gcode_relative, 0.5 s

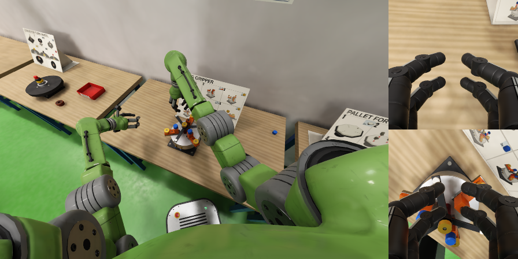R 616 -46 214, 1 1 -100, 25 -97 -1, 20, tips 19 -18 147, 18 18 146, -18 18 147, -18 -18 146. L 642 229 141, 61 -47 -64, -60 -80 0, 19, tips 18 18 147, 18 -18 147, -18 -18 147, -18 18 146. Base. Camera 105 -14 744, 54 -12 -83, -21 -98 0

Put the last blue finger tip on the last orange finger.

T1 G91 G1 X-54.4 Y-102.1 Z-18.7 A-0.1 B0.0 C0.0 S19.4
T2 G91 G1 X-0.4 Y-0.4 Z0.3 A0.0 B0.0 C0.0 S19.9
